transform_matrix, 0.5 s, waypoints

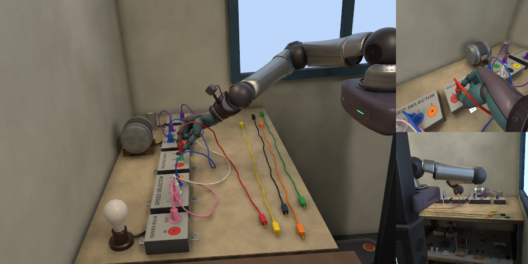R 651 -30 97, 49 47 -73, 70 -72 1, 1, tips 16 35 123, 16 58 125, 6 45 63, -10 43 56, -22 42 51. Base. Camera 600 985 580, 0 -92 -40, -100 3 -8
matrix: 0.521 0.697 0.493 0.651 0.515 -0.717 0.469 -0.030 0.680 0.009 -0.733 0.097; gripper: 0.001; thumb: 0.016 0.035 0.123; index: 0.016 0.058 0.125; middle: 0.006 0.045 0.063; ring: -0.010 0.043 0.056; little: -0.022 0.042 0.051
base: 0.000 0.000 0.000

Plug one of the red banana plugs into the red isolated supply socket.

matrix: 0.518 0.692 0.503 0.652 0.505 -0.722 0.472 -0.028 0.690 0.010 -0.724 0.093; gripper: 0.000; thumb: 0.018 0.062 0.111; index: 0.021 0.030 0.111
